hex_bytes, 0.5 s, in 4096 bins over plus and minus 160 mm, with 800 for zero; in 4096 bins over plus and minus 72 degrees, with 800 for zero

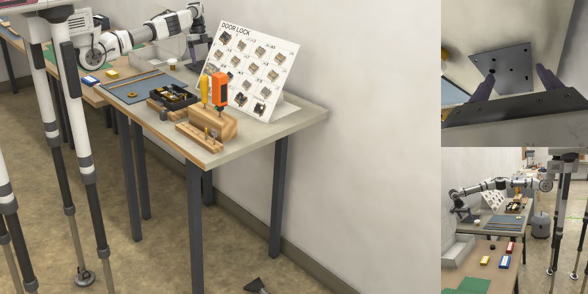R -85 774 2093, 14 96 -26, 79 5 61, 88. Base. Camera 1691, 0 51 86, 100 0 0

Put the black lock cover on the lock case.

83080A88A80080080032B800800800
